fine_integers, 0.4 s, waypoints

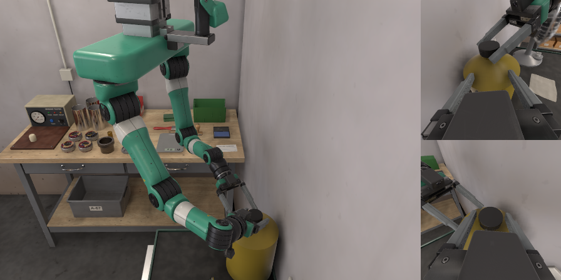R 454 -196 262, 26 84 -48, 96 -29 0, 66. L 408 -159 228, 68 -61 -41, -67 -74 1, 80. Base. Camera 533 -895 1002, -27 80 -54, 95 33 1
45439,-19583,26166,-18281,-13558,-10887,6645,40781,-15885,22815,21944,-8401,14174,8000,0,0,0

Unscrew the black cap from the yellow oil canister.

45575,-19616,26217,-20936,-10706,-12605,6702,40775,-15777,22379,22091,-8487,14101,8000,-4,-11,1
